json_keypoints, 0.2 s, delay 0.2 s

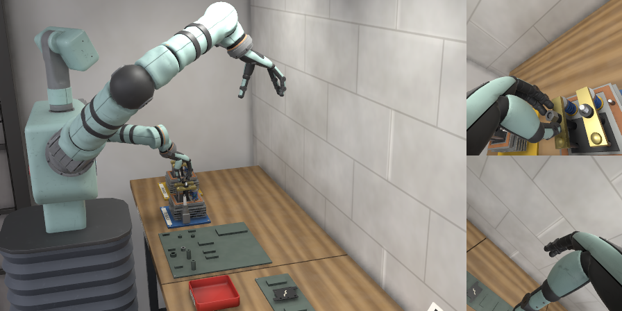R 484 -282 1465, 0 0 -100, 100 0 0, 81, tips 13 -10 103, 18 89 104, 3 90 105. L 377 392 1022, 0 -1 -100, -87 -49 1, 21, tips 13 -22 105, 20 -56 106, 5 -56 105. Base. Camera 85 -1640 1756, 22 93 -30, 97 -24 -3
{"right": {"points": [483.6, -282.1, 1584.6, 433.4, -282.1, 1464.6, 534.0, -282.1, 1464.7], "thumb": [12.6, -10.3, 103.3], "index": [17.8, 89.0, 104.3], "middle": [3.4, 89.6, 105.3]}, "left": {"points": [377.5, 393.6, 1142.0, 359.1, 381.8, 1022.2, 395.0, 401.9, 1021.8], "thumb": [12.8, -22.5, 104.5], "index": [20.3, -56.2, 105.6], "middle": [5.5, -56.3, 105.2]}, "base": [0.0, 0.0, 0.000]}

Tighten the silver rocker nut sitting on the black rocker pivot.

{"right": {"points": [484.9, -283.2, 1584.2, 434.7, -283.1, 1464.2, 535.3, -283.1, 1464.2]}, "left": {"points": [378.0, 389.9, 1143.4, 365.4, 374.0, 1023.4, 391.3, 406.1, 1023.5], "thumb": [12.9, -22.6, 104.5], "index": [20.8, -56.3, 105.6], "middle": [5.4, -56.6, 105.2]}}
